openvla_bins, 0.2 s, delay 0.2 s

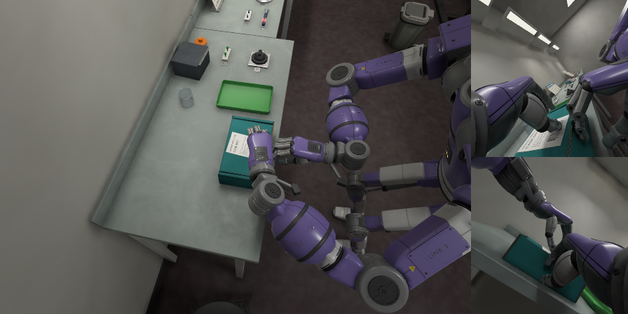R 132 5 823, -69 23 69, -70 -46 -55, 21, tips 15 29 125, 21 64 125, 4 66 126, -12 65 122. L 73 -48 787, -4 -22 98, 6 97 22, 25, tips 19 -21 126, 21 -61 126, 4 -61 125, -13 -62 122. Base. Camera 765, -1 -49 -87

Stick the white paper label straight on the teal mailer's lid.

128 128 128 128 128 128 57 128 128 128 128 128 128 128 128 128 128 128 128 103 125 131 128 128 128 40 127 122 127 128 128 128 128 128 128 128 128 128 128 128 128
